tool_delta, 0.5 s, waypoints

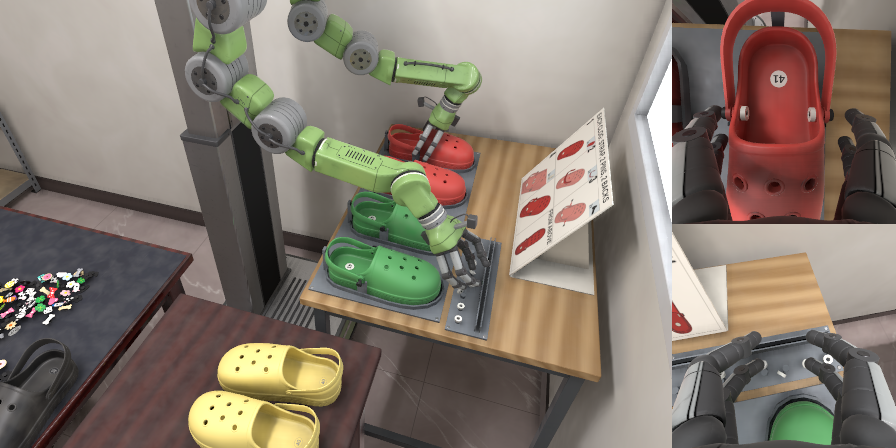R 281 811 752, 58 74 -33, -49 0 -87, 49, tips 18 -33 147, 18 33 147, -18 33 147, -18 -33 147. L 261 852 1359, -35 92 15, 34 -2 94, 126, tips 19 76 145, 18 -76 145, -18 -76 145, -18 76 146. Base. Camera 898, -2 66 75, 100 3 0

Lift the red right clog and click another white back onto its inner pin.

R497487509510502494478t500513500i500488500m500487500r500512500 L505500490t500500500i500500500m500500499r500500500 B500500500
